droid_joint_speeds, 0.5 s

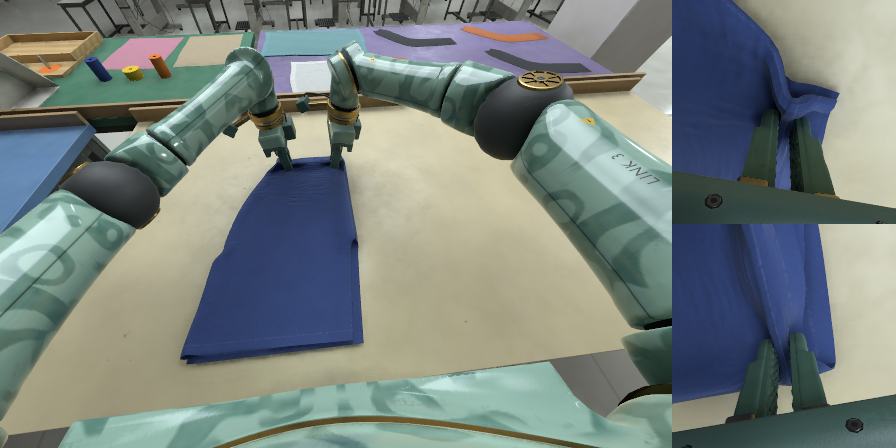R joints 103 7 -99 49 -106 92 -76, 650 -49 18, -2 14 -99, 100 0 -2, 11. L joints 86 8 -61 54 104 -115 -12, 651 72 19, 0 -14 -99, 100 0 0, 11. Torso joints 202. Base. Head -6 57. Camera 197 -7 421, 54 -5 -84, -10 -99 0

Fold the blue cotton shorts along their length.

[0.03, 0.06, 0.01, 0.14, -0.02, -0.02, 0.10, 0.98, 0.01, 0.04, 0.00, 0.10, 0.04, -0.04, 0.07, 0.98, 0.000, 0.000, 0.000, 0.000, 0.00, 0.00]
